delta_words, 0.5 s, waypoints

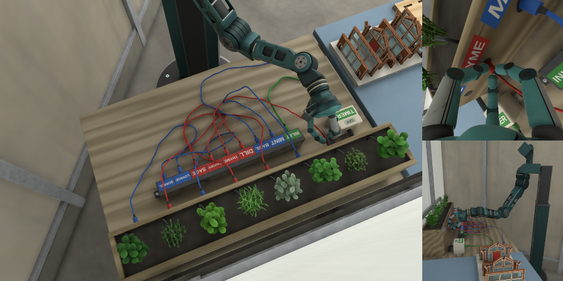R 327 927 363, 26 71 -66, -25 71 66, 13, tips 0 -17 153, 12 7 152, -12 7 152. Base. Camera 1057, -4 93 37, 100 4 0

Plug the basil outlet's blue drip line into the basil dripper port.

R left 16 up 30 away 39 tipnear 6 ccw 4 tipright 6 open 6t500499500i503502501m497502502 B500500500
